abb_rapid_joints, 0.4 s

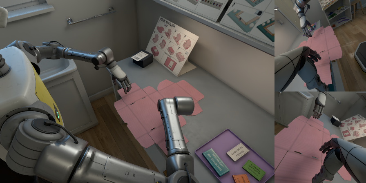R joints 46 48 -58 107 71 -58 -14, 590 -134 858, -3 -8 -100, 28 96 -9, 90, tips 10 -2 134, 25 105 136, 7 104 136, -11 105 131. L joints 21 61 -39 124 69 -58 -18, 493 239 855, -1 4 -100, -35 94 4, 91, tips 10 3 134, 25 -104 135, 6 -104 135, -11 -105 131. Torso joints 772. Base. Camera 212 -546 1637, 32 63 -71, 86 -51 -7
T_ROB_R: MoveAbsJ [45.5,48.5,-58.0,107.3,71.4,-57.9,-14.3], vmax, fine, tool0;
T_ROB_R: g_MoveTo 90.2;
T_ROB_R: Set_thumb [10.0,-2.1,133.8];
T_ROB_R: Set_index [24.9,104.6,135.7];
T_ROB_R: Set_middle [6.9,103.9,135.9];
T_ROB_R: Set_ring [-11.3,105.5,131.3];
T_ROB_L: MoveAbsJ [20.7,60.7,-39.5,124.3,68.7,-58.1,-18.0], vmax, fine, tool0;
T_ROB_L: g_MoveTo 90.5;
T_ROB_L: Set_thumb [9.9,2.5,133.6];
T_ROB_L: Set_index [25.2,-104.3,135.5];
T_ROB_L: Set_middle [6.3,-104.2,135.3];
T_ROB_L: Set_ring [-11.4,-105.1,131.3];
Set_torso [771.9];
Set_base [0.0,0.0,0.0];

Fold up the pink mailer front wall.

T_ROB_R: MoveAbsJ [46.8,40.4,-60.8,107.7,69.6,-56.5,-16.2], vmax, fine, tool0;
T_ROB_R: Set_thumb [10.1,-2.3,133.8];
T_ROB_R: Set_index [24.6,103.8,135.2];
T_ROB_R: Set_middle [6.9,104.1,135.9];
T_ROB_R: Set_ring [-11.3,105.3,131.3];
T_ROB_L: MoveAbsJ [5.8,66.4,-37.7,136.7,66.6,-48.1,-23.5], vmax, fine, tool0;
T_ROB_L: g_MoveTo 90.1;
T_ROB_L: Set_thumb [10.1,2.0,133.6];
T_ROB_L: Set_index [24.9,-104.6,135.3];
T_ROB_L: Set_ring [-11.4,-104.9,131.3];
Set_base [0.1,0.0,0.0];
